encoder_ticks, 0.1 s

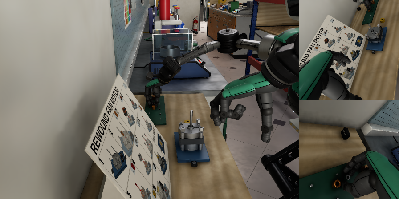R joints 105 55 -105 96 55 -82 96, 593 -328 885, 0 0 -100, 65 -76 0, 18, tips 14 31 124, 24 64 126, 6 64 125, -10 41 66, -22 40 59. L joints 122 90 -82 122 113 -79 -9, 401 283 1095, 1 -1 -100, -71 71 -1, 86, tips 15 4 124, 24 -97 125, 6 -97 125, -10 -40 66, -22 -39 59. Torso joints 210. Base. Camera 573 762 1363, 3 -92 -39, -100 -2 -3
3247,2674,856,3141,2670,1115,3144,18,14,31,124,24,64,126,6,64,125,-10,41,66,-22,40,59,3440,3077,1113,3432,3335,1154,1943,86,15,4,124,24,-97,125,6,-97,125,-10,-40,66,-22,-39,59,210,0,0,2048

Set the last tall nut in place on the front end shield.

3246,2674,856,3140,2668,1116,3145,18,15,31,124,24,62,126,6,62,125,-10,41,66,-22,40,59,3439,3076,1112,3432,3335,1154,1943,87,15,5,124,24,-97,125,6,-98,125,-10,-40,66,-21,-39,59,210,0,0,2048
